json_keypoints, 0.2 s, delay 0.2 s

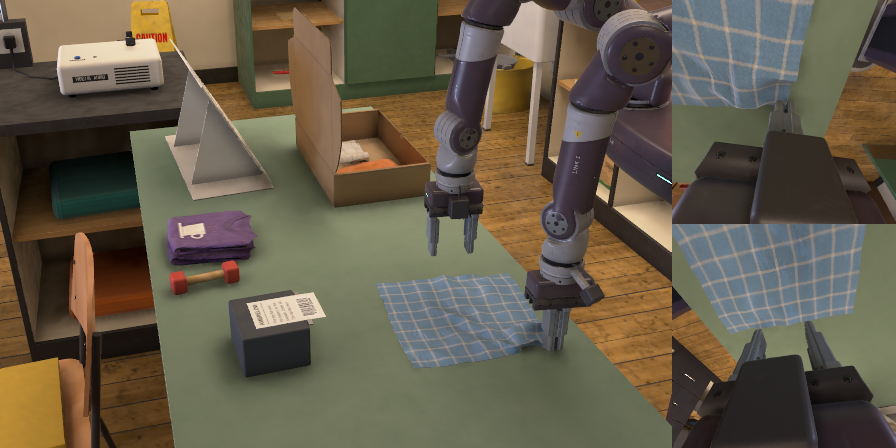R 425 -129 86, 0 -1 -100, 99 -11 0, 57. L 326 95 15, 1 6 -100, -99 11 -1, 4. Base. Camera 926 1085 815, -20 -86 -47, -97 23 -1
{"right": {"points": [425.7, -128.5, 206.3, 387.0, -125.0, 86.5, 463.5, -133.4, 86.2]}, "left": {"points": [324.6, 87.2, 134.4, 314.3, 95.9, 14.6, 338.1, 93.2, 14.7]}, "base": [0.0, 0.0, 0.000]}

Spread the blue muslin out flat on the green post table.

{"right": {"points": [426.1, -128.5, 206.2, 387.3, -125.0, 86.3, 463.7, -133.4, 86.1]}, "left": {"points": [323.1, 85.3, 141.3, 314.2, 93.8, 21.4, 335.0, 91.4, 21.6]}, "base": [-0.2, 0.0, 0.000]}
